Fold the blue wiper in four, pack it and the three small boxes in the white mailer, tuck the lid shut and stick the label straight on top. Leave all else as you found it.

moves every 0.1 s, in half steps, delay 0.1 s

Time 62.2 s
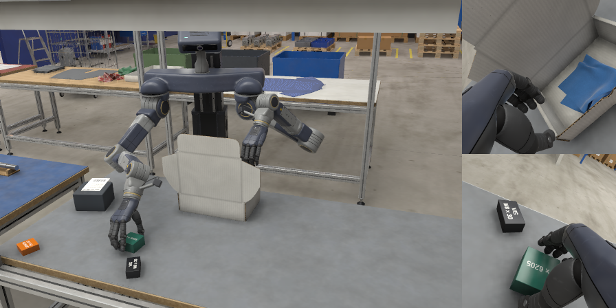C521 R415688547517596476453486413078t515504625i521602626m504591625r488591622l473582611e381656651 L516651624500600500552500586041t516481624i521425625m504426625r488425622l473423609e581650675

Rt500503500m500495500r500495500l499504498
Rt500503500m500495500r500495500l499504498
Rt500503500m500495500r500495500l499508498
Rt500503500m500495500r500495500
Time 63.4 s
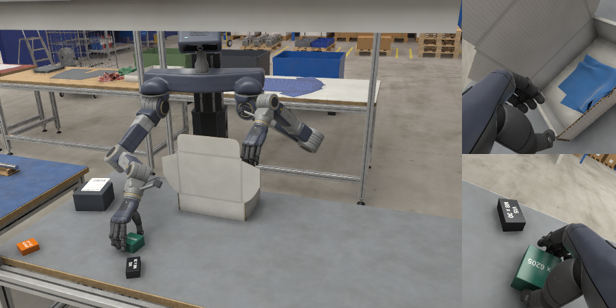C521 R415688547517596476453486413060t516514625i521595627m504583626r488587622l473590609e381656651 L516651624500600500552500586041t516481624i521425625m504426625r488425622l473423609e581650675

R498494501t500515498i500494501m501487498r500497500 L503498501
R498478501i500496500m501485498l500498500 L523492496498500501500
R498456505t499514498r500497500 L548486492495500503500
R496434521t499515497r500497500 L576478488493500504500
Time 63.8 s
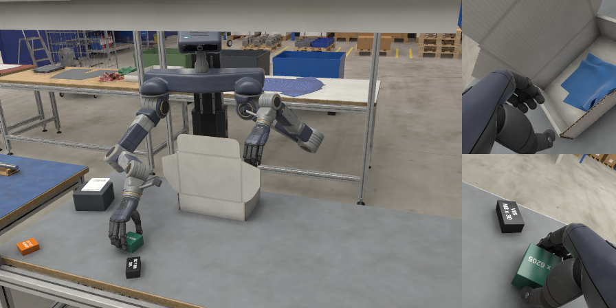C521 R415684547517596476453486413056t516515625i521588628m504583626r488584622l473587609e381655651 L521650622499600498552502586041t516481624i521425625m504426625r488425622l473423609e582651679

R490424540t499516497i500499499m501485496r500497500l500499500 L591474486491500505500
R482434563500498500500e463496523 L582478486493500504500e504506539
R476452584e453510540 L560484489495498503500
R471462596502498499500t498518497m501485497r500497500l500499500e454518549 L531490494
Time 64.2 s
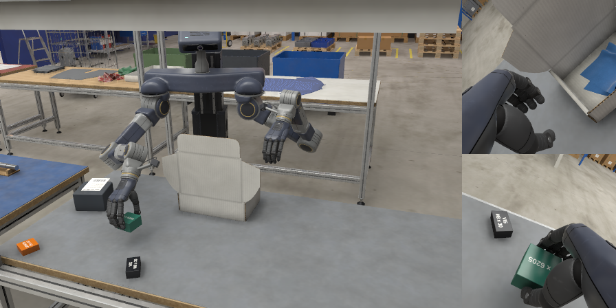C521 R411670559517596476453486413055t516514624i521587627m504582626r488583622l473586609e373655656 L538646619496600493551508586041t516481624i521425625m504426625r488425622l473423609e582653687

R472464598e459520550 L509494500498500501500
R472464598e467518551
R474464597e468516550
R477464598502498499500t498518497l500499500e470512549
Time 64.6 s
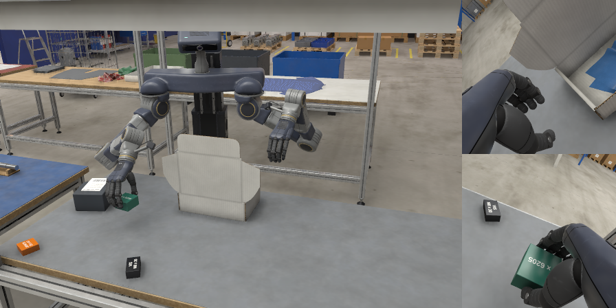C521 R406663580517595476454486413055t516514624i521587627m504582626r488583622l473585609e365659667 L539645618495600492551509585041t516481624i521425625m504426625r488425622l473423609e582653688

R482468599502496499500e474512549
R492470601e482512542
R506476602e489512534
R524482601503498501500e495510519
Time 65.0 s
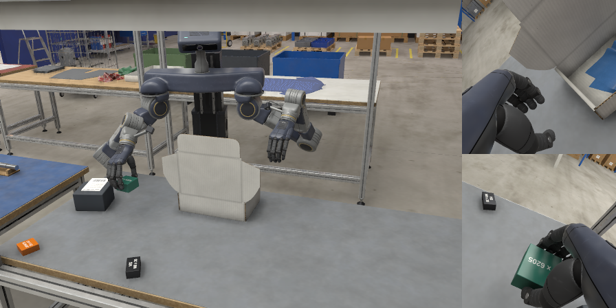C521 R404657602518595476455486412055t516514624i521587627m504582626r488583622l473584609e361662677 L539645618495600492551509585041t516481624i521425625m504426625r488425622l473423609e582653688

R539488598t497518497l499499500e501510506
R551494591e504504491
R558498587502498499500e493478479
R561498580500496500500e481450462
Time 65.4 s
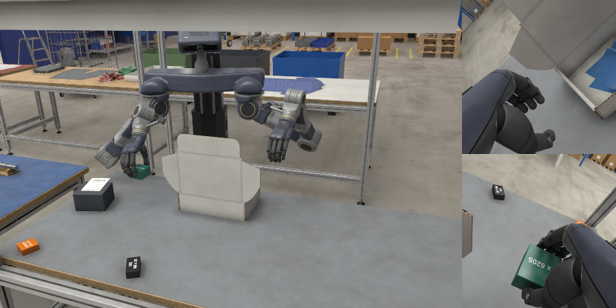C521 R414655621518595476456486411055t515514624i521587627m504582626r488583622l472583609e361662676 L539645618495600492551509585041t516481624i521425625m504426625r488425622l473423609e582653688

R560498574e477418442
R569500562502498499500e482366410
R582504548504498500500e515326379
R592506524503498501500e562340374
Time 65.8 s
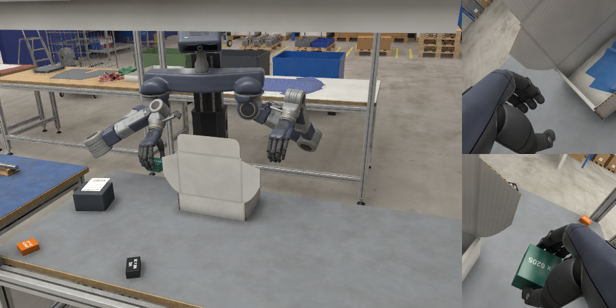C521 R431656635518596477458486410055t515514624i521587627m504582626r488583622l472583609e359635658 L539645618495600492551509585041t516481624i521425625m504426625r488425622l473423609e582653688

R598504500e600388392
R601504480502498499500e604416419 L499500503
R596506467e592420447
R592506460e588416465
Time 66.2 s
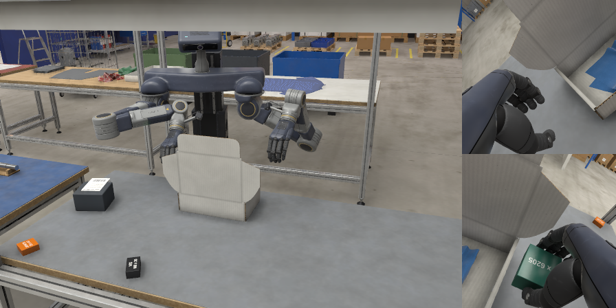C521 R451658631518596477459487410055t515514624i521587627m504582626r488583622l472583609e381613639 L539645618495600492551509585041t516481624i521425625m504426625r488425622l473423609e582654688

R591504458500498500500e586416477
R591504458e586428486
R593504457499498498500e584470487
R593504457e577498487
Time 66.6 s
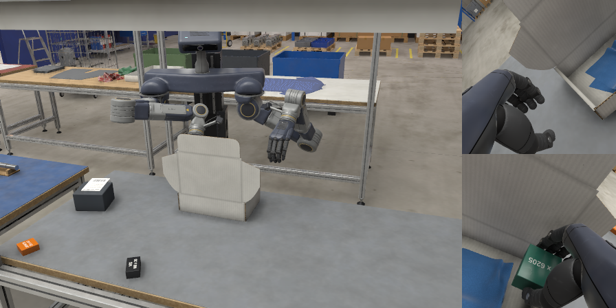C521 R471659621518596478459487410055t515514624i521587627m504582626r488583622l472583609e401600635 L539645618495600492551509585041t516481624i521425625m504426625r488425622l473423609e582654688

R591506458499498498500e577512489
R591506458e577514494
R591506458500498500500e579520497
R588514460e576524501
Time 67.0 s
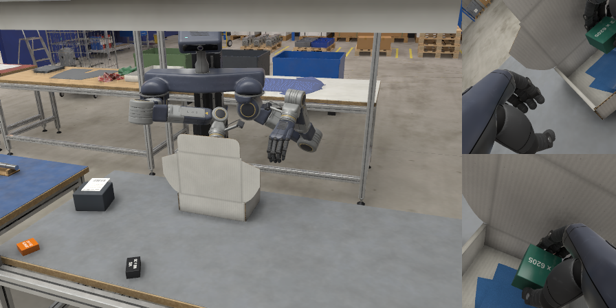C521 R492661612518596478460487409055t515514624i521587627m504582626r488583622l472583609e418603633 L539645618495600492551509585041t516481624i521425625m504426625r488425622l473423609e582653688

R580526462499498498500
R554548474497498499500
R524572489
R503580498
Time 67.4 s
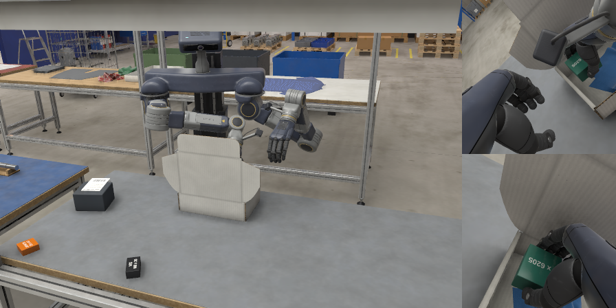C521 R505672606518596478461487409055t515514624i521587627m504582626r488583622l472583609e430611634 L539645618495600492551509585041t516481624i521425625m504426625r488425622l473423609e582653688

R496572500
R495554503
R497534504
R497516504
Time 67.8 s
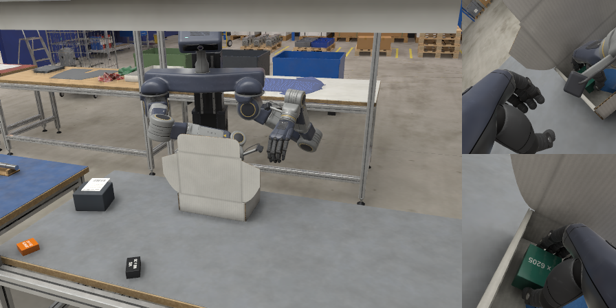C521 R505685606519596478461487409055t515514624i521587627m504582626r488583622l472583609e431619634 L539645618495600492551509585041t516481624i521425625m504426625r488425622l473423609e582653688

hold
R498498501
R498498501
hold
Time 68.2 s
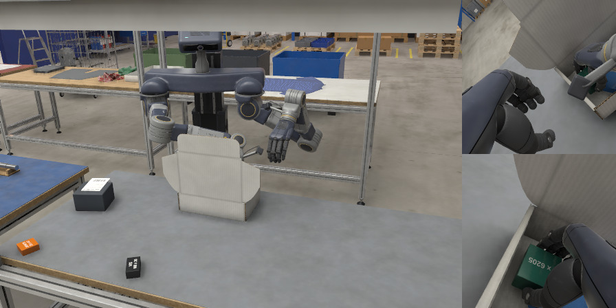C521 R505685606519596478461486409055t515514624i521587627m504582626r488583622l472583609e431620634 L539645618495600492551509585041t516481624i521425625m504426625r488425622l473423609e582653688

hold
hold
L495498503
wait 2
Rt499517497
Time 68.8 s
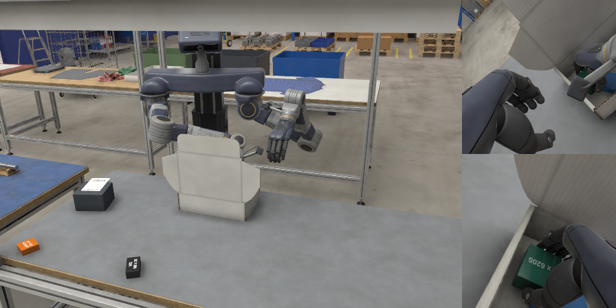C521 R505685606519596478461486409055t515514624i521587627m504582626r488583622l472583609e431620634 L539645618495600492551509585041t516481624i521425625m504426625r488425622l473423609e582653687

Rt499508499m501493499r500499500
R499494503t500499500m500501500r500501500
R499490503t500499500i500502500m500502500r500502500l500502500
R497488502t500498500i500504500m500503500r500503500l500503500e497488499
R497482502t500497500i500505501m500503500r500504500l500505500e499482498
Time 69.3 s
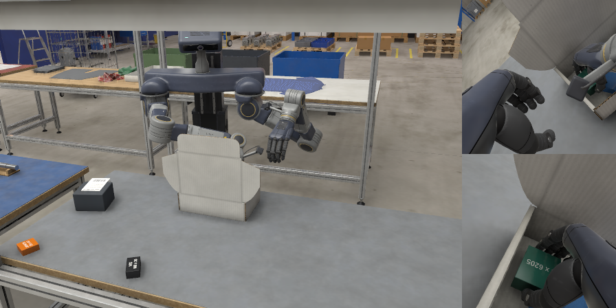C521 R505684606519596478461486409059t515512624i521589627m504584626r488584622l472585609e430619634 L539645618495600492551509585041t516481624i521425625m504426625r488425622l473423609e582653687

R499466503t500487500i500508500m500511499r500510500l501507499
R499436503t500480500i500511498m500518499r500516500l500512496
R493412504t500482499i500510497m500516499l500512495e486452499 L498496501
R472412516501500502500i500507498r500510499l500509496
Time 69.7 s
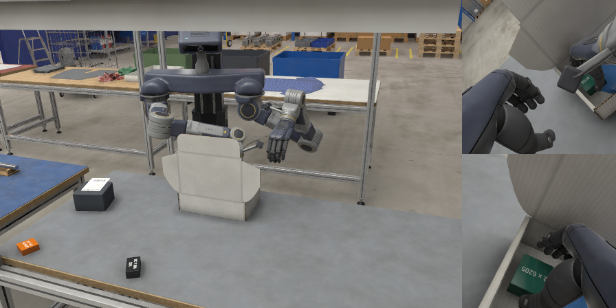C521 R504671606519596478461486409094t514493624i521601626m504602625r488600622l472598606e429612634 L539645618495600492551509585041t516481624i521425625m504426625r488425622l473423609e583653687

R447424528503500501500l500505497
R423446538504498503500i500503499e434466496
R411464545505500504500e426472498
R406472548505500504500i500499500e421476503
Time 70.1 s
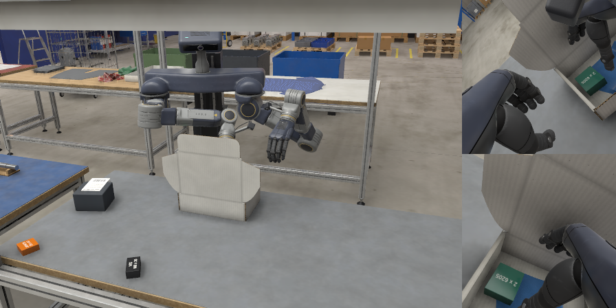C521 R492659612518596479462487408096t515490624i521605625m504604625r488605621l473600604e415604633 L539645618495600492551509585041t516481624i521425625m504426625r488425622l473423609e582653687

R404476549505500504500e422480507
R402476546504500503500e416480513
R402478541505500504500e414484518
R398484539505500504500e407486527
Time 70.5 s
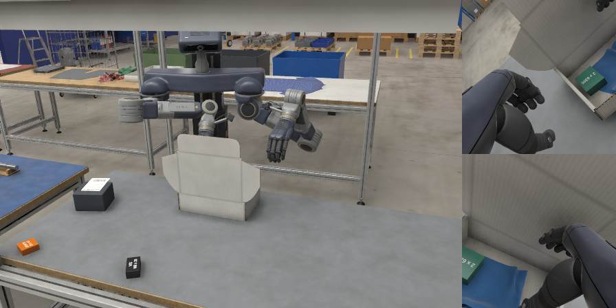C521 R471654622516597482462489408096t515490624i521604625m504604625r488605621l473600605e397599636 L539645618495600492551509585041t516481624i521425625m504426625r488425622l473423609e582653687

R397488532505500504500e399488536
R394492527506500503500e392496549
R394496523506500503500e386504562
R392498519505500504500e383510577
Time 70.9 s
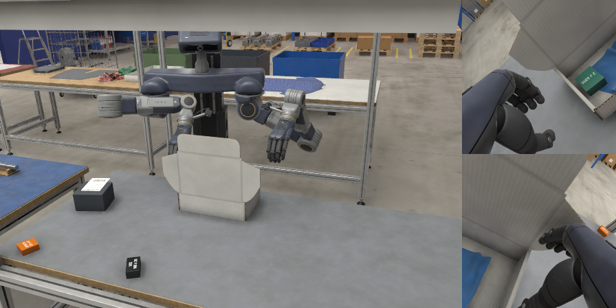C521 R448652628513598485463491408096t515490624i521604625m504604625r488605621l473600605e373598646 L539645618495600492551509585041t516481624i521425625m504426625r488425622l473423609e582653687

R392498517505500504500e384520592
R392500517505500504500e386540607
R392500517e396548629
R392500517502500503500e411544648
